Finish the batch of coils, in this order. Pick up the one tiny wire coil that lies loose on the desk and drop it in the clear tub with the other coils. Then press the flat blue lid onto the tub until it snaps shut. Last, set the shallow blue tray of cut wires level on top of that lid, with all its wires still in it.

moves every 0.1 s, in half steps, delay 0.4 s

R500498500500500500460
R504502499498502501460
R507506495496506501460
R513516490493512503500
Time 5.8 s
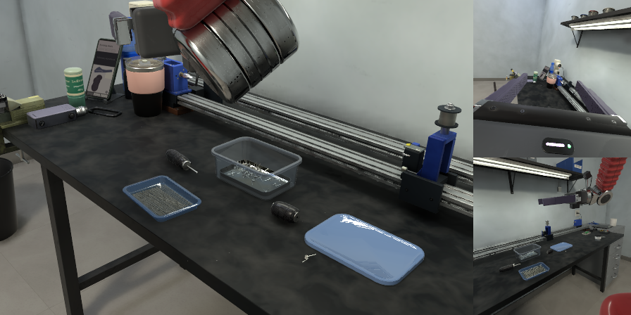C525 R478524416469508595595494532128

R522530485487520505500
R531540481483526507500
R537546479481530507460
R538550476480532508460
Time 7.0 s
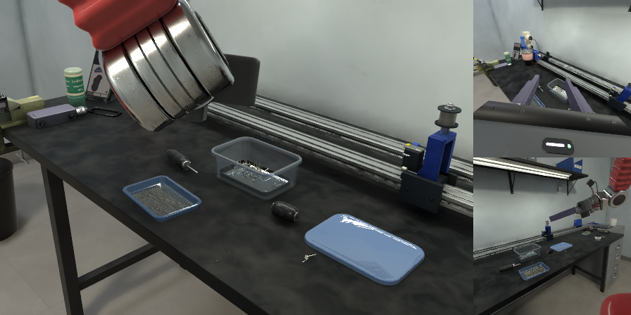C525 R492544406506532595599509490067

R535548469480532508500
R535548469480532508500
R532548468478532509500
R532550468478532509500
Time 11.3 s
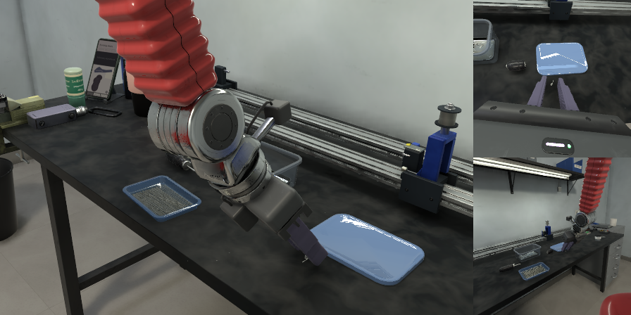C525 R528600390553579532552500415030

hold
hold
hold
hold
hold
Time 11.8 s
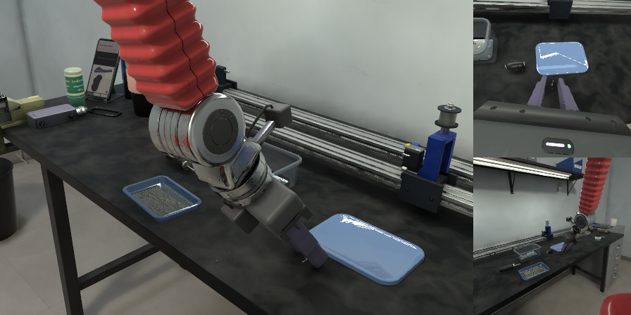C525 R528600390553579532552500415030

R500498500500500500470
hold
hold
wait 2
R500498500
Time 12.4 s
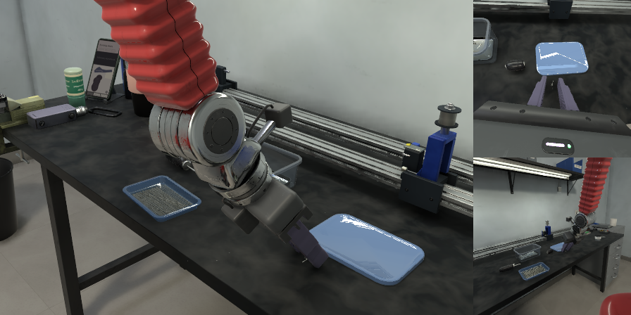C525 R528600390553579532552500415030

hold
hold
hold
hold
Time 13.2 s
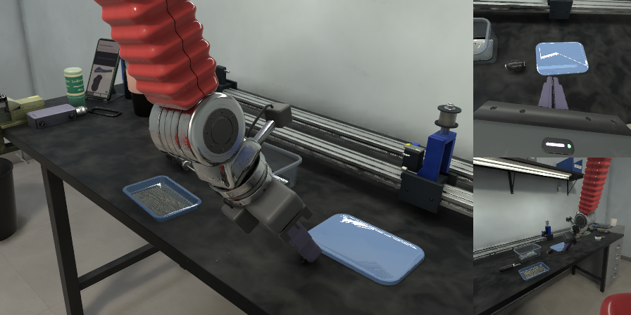C525 R528600390553579532552500415003

R495440515498514505500
R490440530497514503500
R487440548497516503500
R482448563496518501500
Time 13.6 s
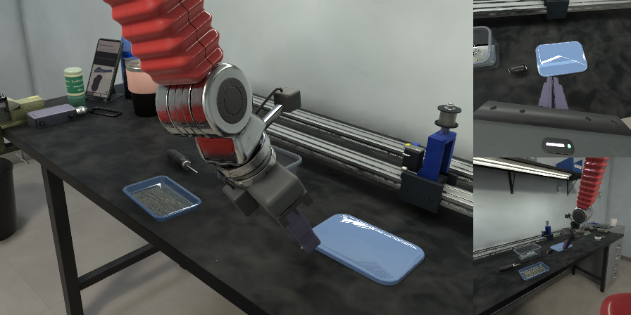C525 R527596391549583528546503411003

R478468569496518501500
R477484572496518500500
R476492581497520499500
R475494592499524496500
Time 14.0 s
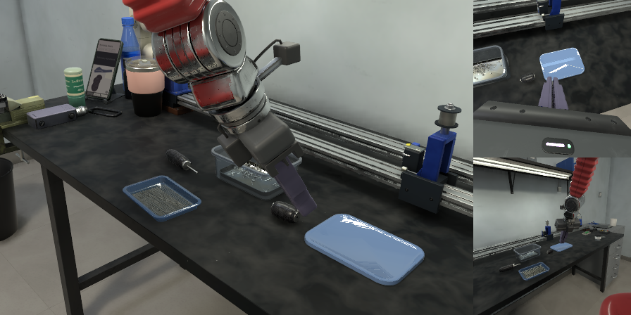C525 R526583397550584521535503407003

R472494602498526494500
R470496607498526490500
R471500604502524488500
R475506598504522488500
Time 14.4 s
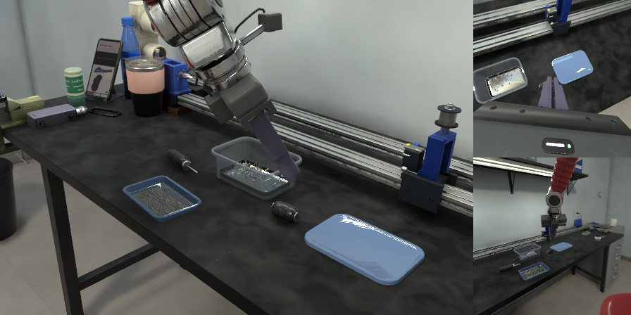C525 R521579412552585512522500403004

R480510579504520488500
R486510555502518488500
R492506529501512493500
R498502512501506497500
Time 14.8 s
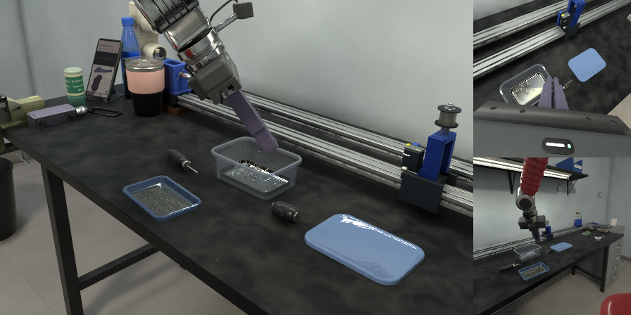C525 R515579434558581500504498400004

hold
hold
R499498498
hold
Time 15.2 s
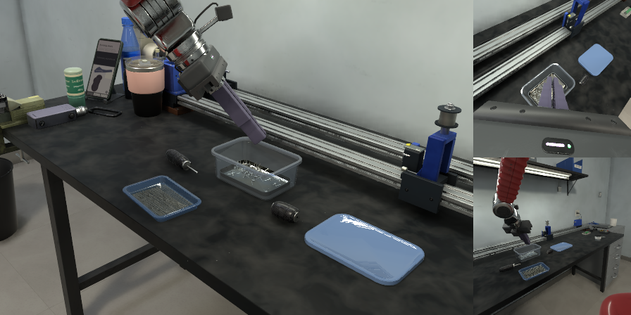C525 R512581446564577494491499400004

hold
R500508500
R500518500
R499534498
R499542498
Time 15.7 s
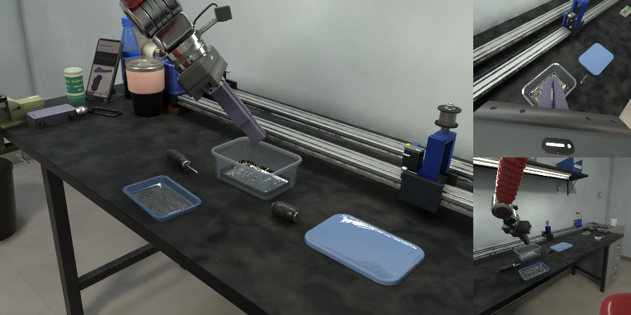C525 R512581447564577494490500400004

R502538499
R500526500500500500516
R500512500
hold
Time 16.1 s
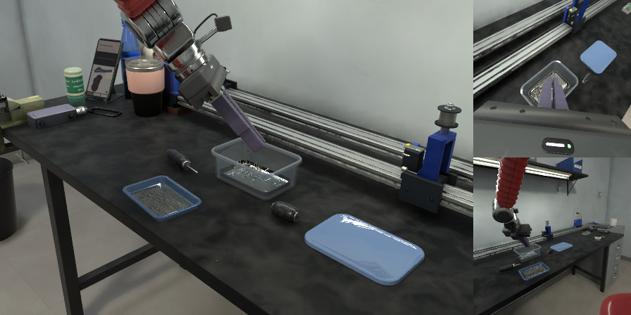C525 R512586447564577493490500400004

hold
hold
hold
hold
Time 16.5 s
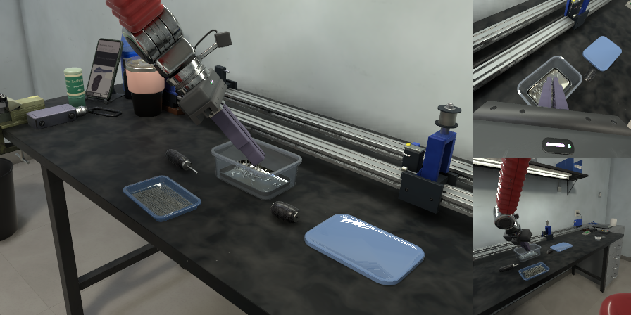C525 R512591447564577493490500400006

hold
R500496500
R499484498502504499500
R500470496502508499540
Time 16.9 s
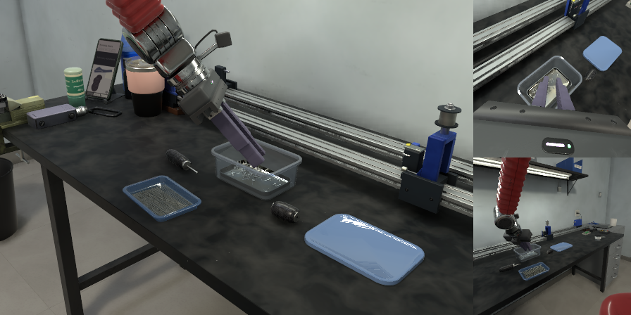C525 R512591447564577493490500400020

R507450486500516500540
R519438471498524501540
R540450445500528500540
R559474420500530500540
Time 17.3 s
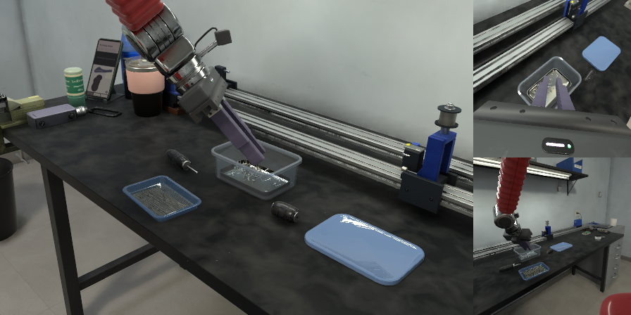C525 R512589446564577493488500401020

R568488406500530500540
R568492406500530500540
R566496407500530500540
R567502409498530501540
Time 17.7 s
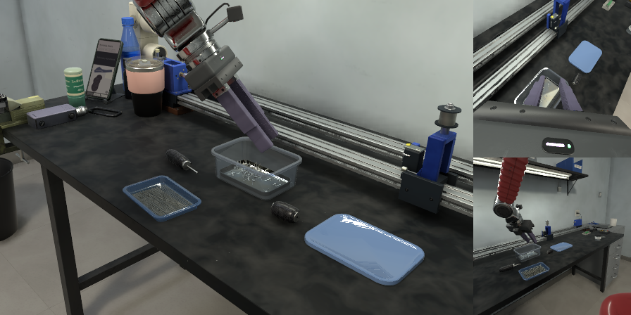C525 R518580438562577482472500404043

R564516412497532499540
R560532413499532498540
R552546425499528498536
R543552440500526500500
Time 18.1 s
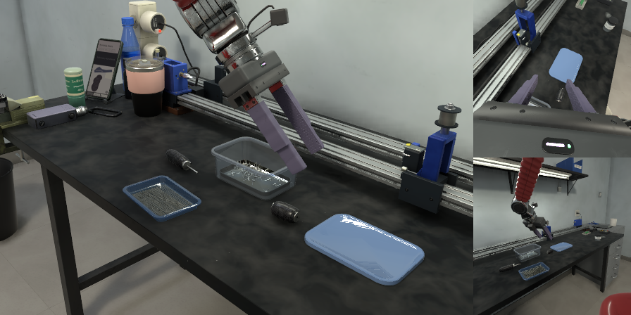C525 R532579419556577470452501412078

R527544461500518500500
R516528476499510498500
R506512489499504498500
hold
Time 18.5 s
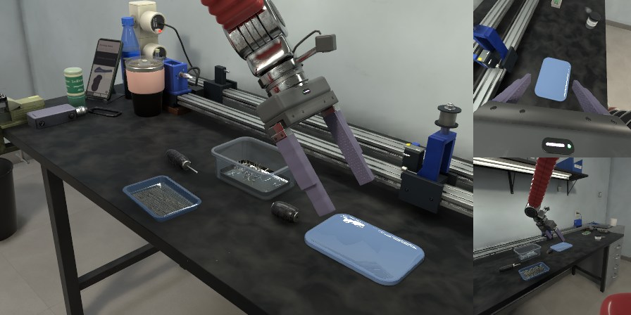C525 R542585403549577459436500423110

hold
hold
hold
R506504493
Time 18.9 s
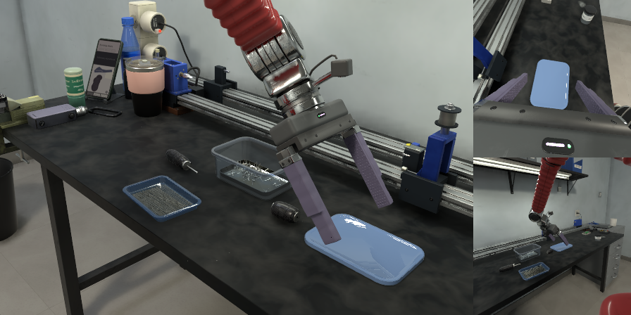C525 R547592397545577455429500430128

R514512486
R521522477
R524528475
R522528478
R512522487
R504510494
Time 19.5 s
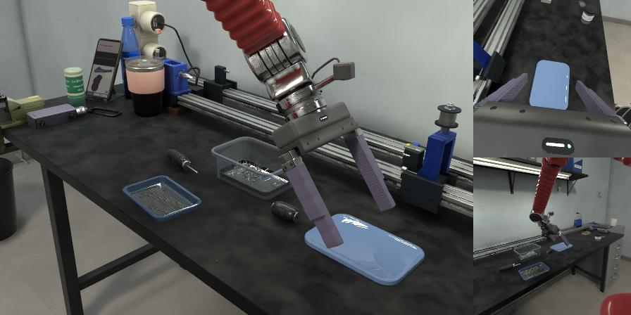C525 R548594396545577455429500430128

hold
hold
R500498500500502500460
R502498499500502500460
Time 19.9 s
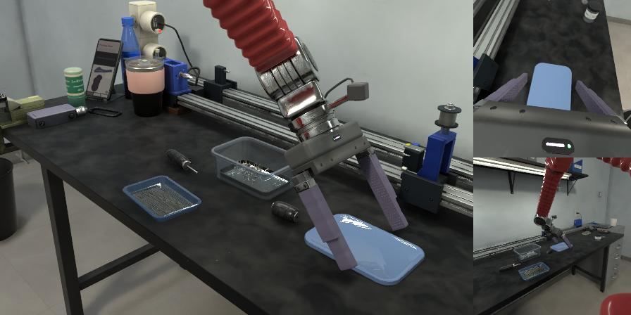C525 R552599392545577455429500430128

R500498500500500500460
hold
R500498500500500500460
R502498499500500500460
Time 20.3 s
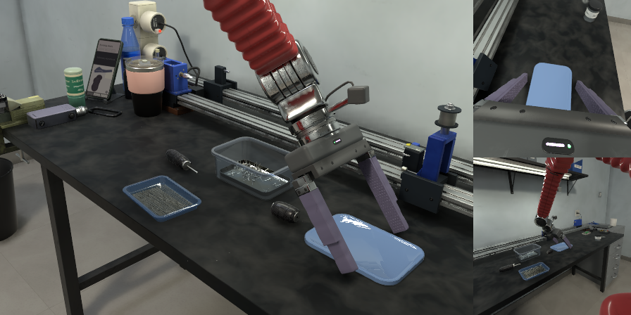C525 R552600391545577454429500430128

R500498500500500500490
R500498500500500500490
R500498500500500500490
hold
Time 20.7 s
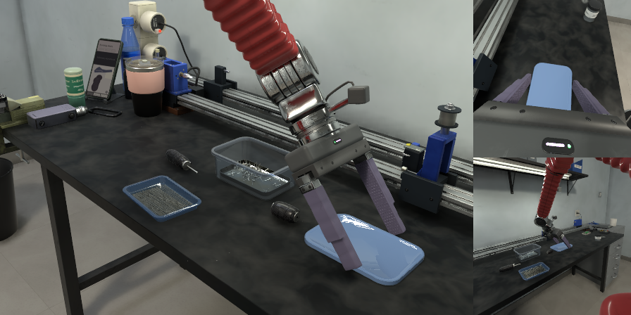C525 R552600391545577454429500430109

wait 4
R499486498
R500468500
R497440503
R491418510
R476412527
R461422548
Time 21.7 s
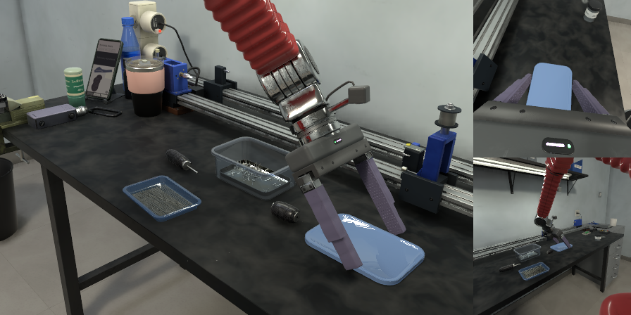C525 R552599391545577454429500430108

R443448568
R433472581
R429490587498498501500
R430496588
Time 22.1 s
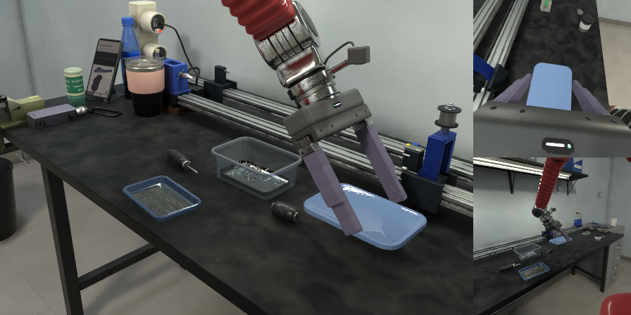C525 R551587393545577455429501430108

R430500588
R430498588
R427498587
R427498587
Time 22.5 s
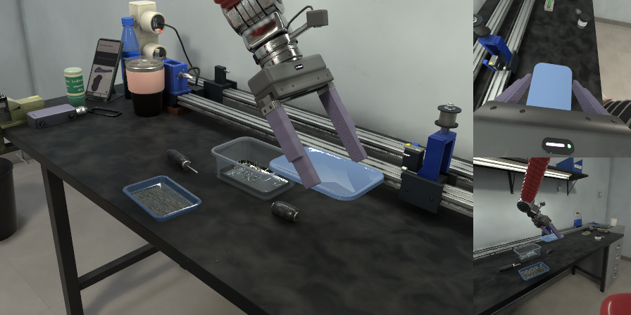C525 R537578410546576454429500429108

R427500587
R431502586
R436508582
R443510573503498501500
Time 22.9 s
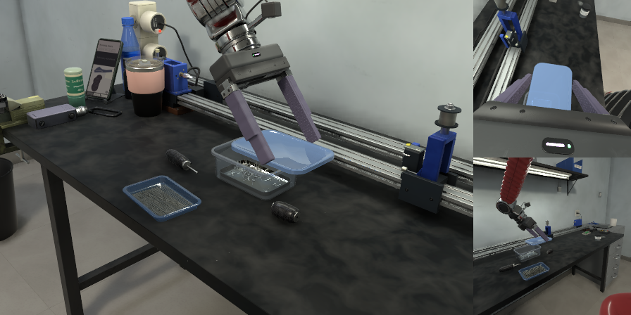C525 R522578429546576454429500429108

R458512551
R473508530
R488506513
R498500505500500500500
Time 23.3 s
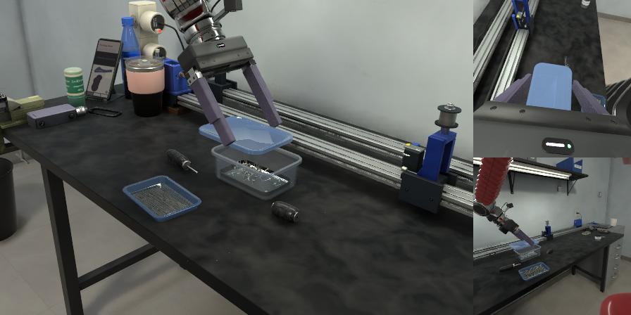C525 R508579447546576454429500429108

hold
hold
R499498498
hold
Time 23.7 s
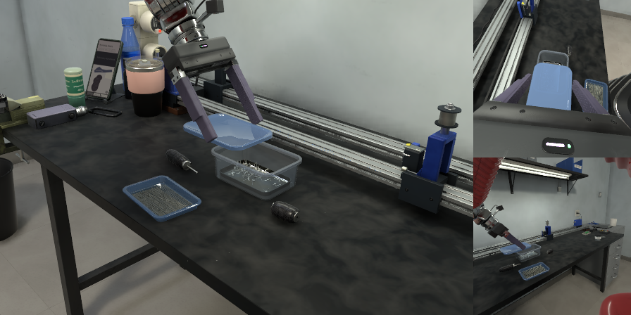C525 R502581455546577455430500429108

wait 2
R505498496497500497500
R512498491493500494500
R520500481488500487500
R530498473484500483500
R533500469484500481500
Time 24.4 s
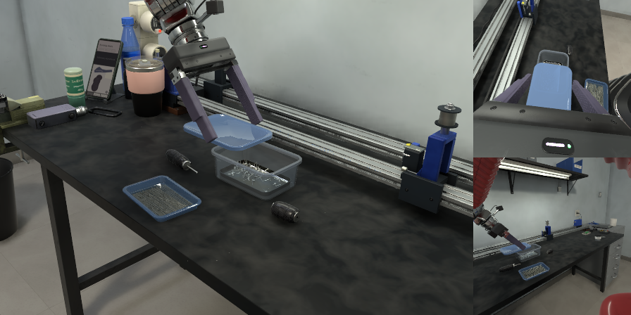C525 R502581455546577455430500429108

R533500469485500484500
R527500472490500491500
R524500475
R519500482499500498500
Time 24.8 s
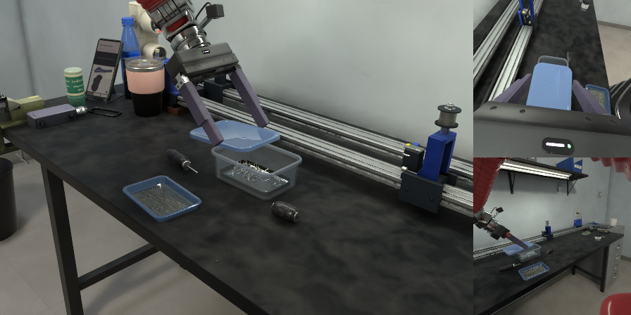C525 R506581452551570450430500429108

R514500486
R509502490503500503500
R506504493507500508500
R505508496511500511500
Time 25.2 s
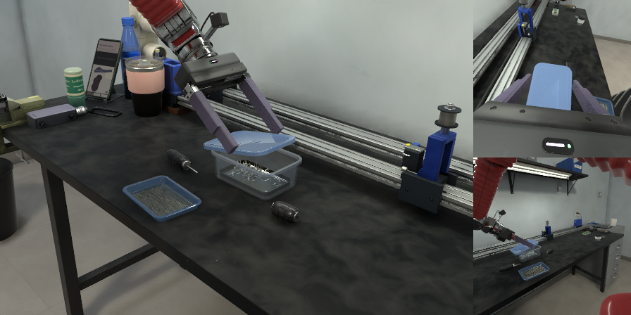C525 R511582446556562445430500429108

R503510497512500513500
R503510497510500509500
R501506497507500506500
R501504497506500504500
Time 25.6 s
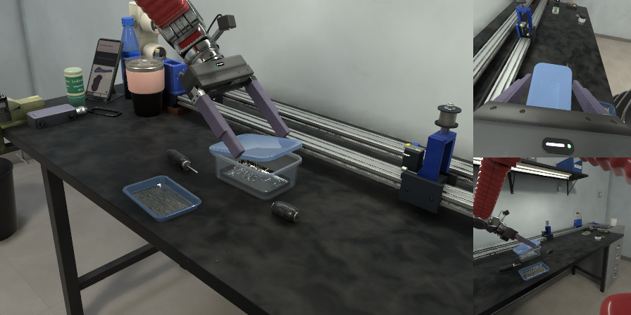C525 R514583444555564446430500429108

R501502497504500505500
R503500497504500505500
R502500499
R502502499503500503500
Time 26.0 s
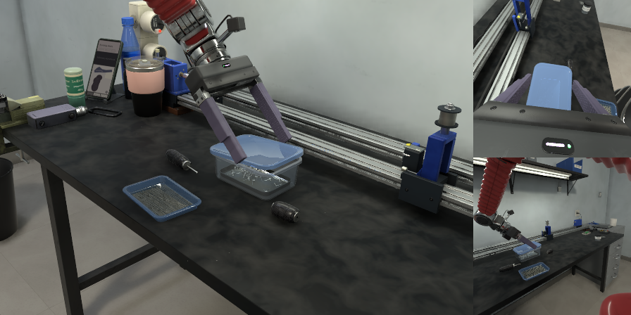C525 R515585443550571451430500429108

R502504499
hold
hold
R499498498500500500500
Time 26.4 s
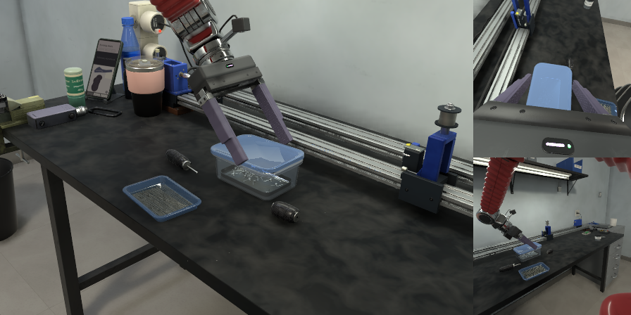C525 R515586443548574453430500429108

hold
hold
hold
R500498500500500500511
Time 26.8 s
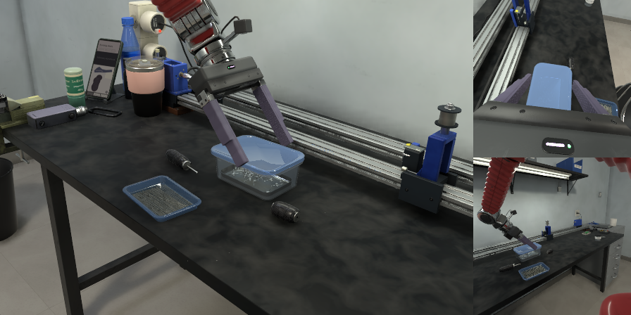C525 R515587443547575454430500429108

hold
hold
hold
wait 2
R499494498501500502500
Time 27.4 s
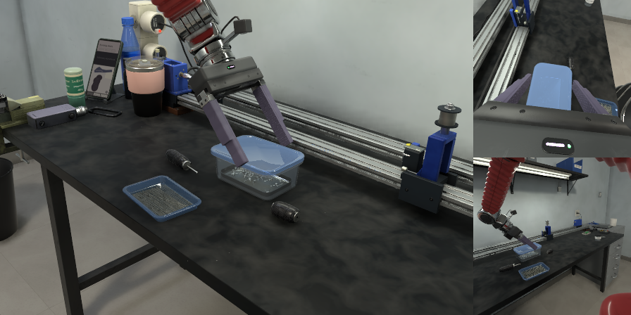C525 R515587443547575454430500429108

R500482500503500503500
R502476499504500505463
R505484496
R511494489
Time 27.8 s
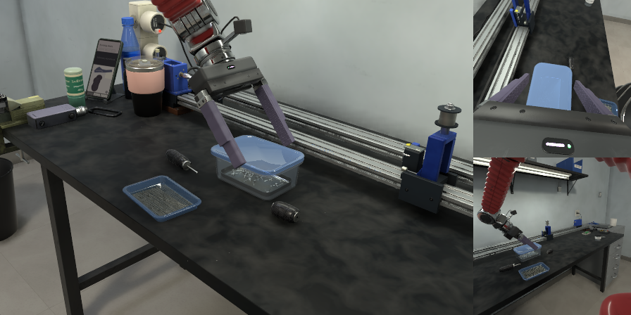C525 R515587443547575454430500429119

R519498482
R523496478
R519498482
R513498488
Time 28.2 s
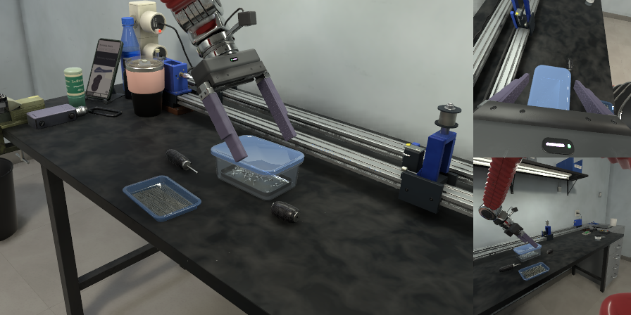C525 R516584442545577455430500429119

R504498494
R501500497
R500504500
R500508500
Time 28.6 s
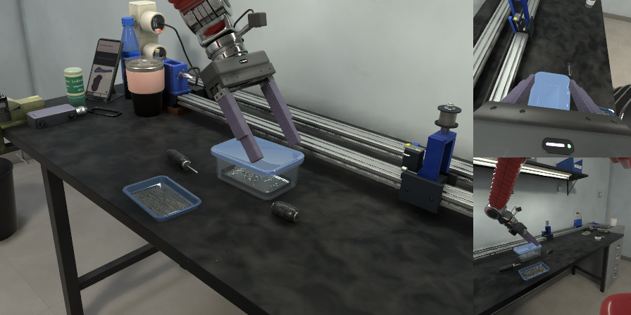C525 R520584438545577455430500429086

R501514497
R502520495
R503528492
R503534490
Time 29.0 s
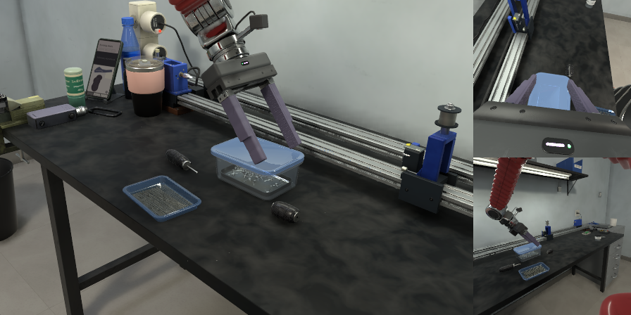C525 R520584438545577455430500429082

R503536490
hold
hold
R505542485503500501500
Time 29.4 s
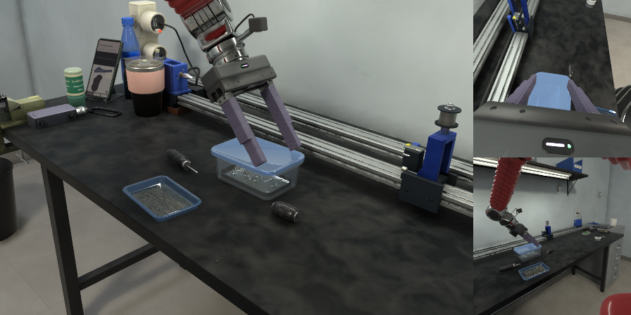C525 R520585438546576455430500429082

R505550481
R506550476
R507550475
R507550475
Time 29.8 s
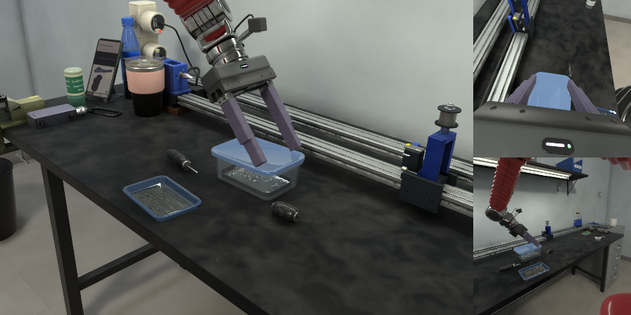C525 R520585438547576454430500429082

hold
hold
R502526488
R499502496495502509500
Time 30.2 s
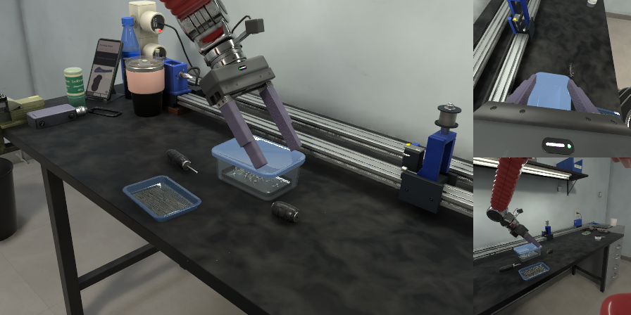C525 R521586438549576457430504428082

R497492499
R496486500
R491488506
R484492515
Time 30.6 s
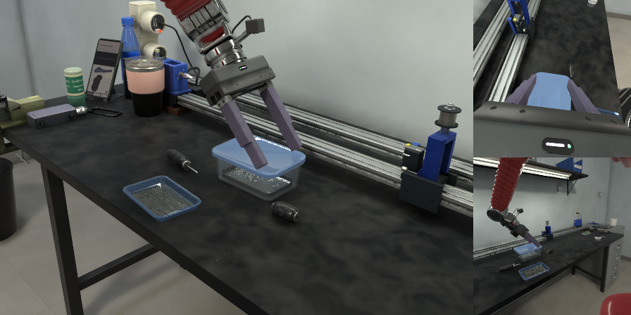C525 R521585438548576457430504428082

R471496531
R457496543
R448498549
R450498548
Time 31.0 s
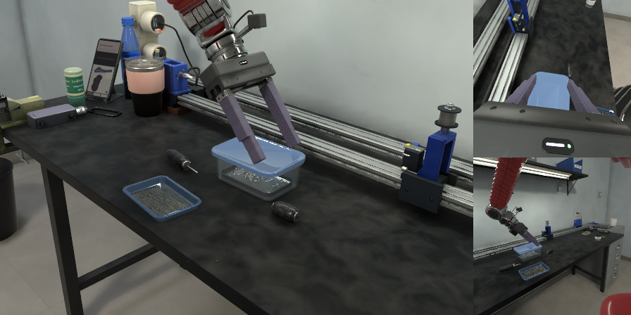C525 R520584438546577455430501429082

R463496536
R477498522
R489506511
R497514503
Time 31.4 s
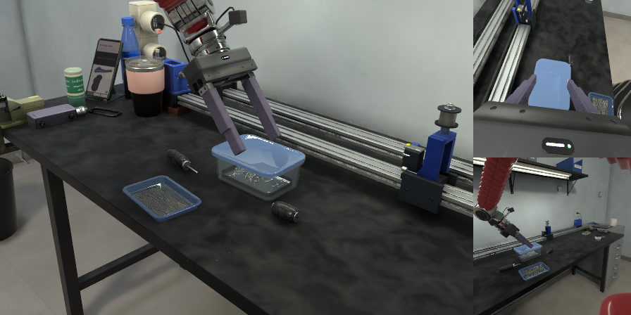C525 R511584447546577455430500429082

R501518497
R502522495
R501532493
R503540492
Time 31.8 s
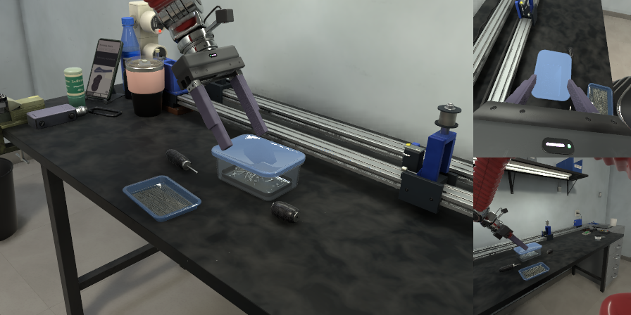C525 R506585452546577455430500429082

R503540490
R503540490
hold
hold
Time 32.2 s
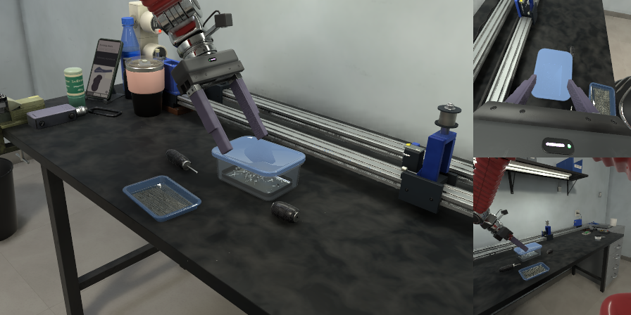C525 R506586452547576455430501429082

R503540490501498504500
hold
hold
R503540490501496504500
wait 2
R503540492503496503500
R503540492504494505500
hold
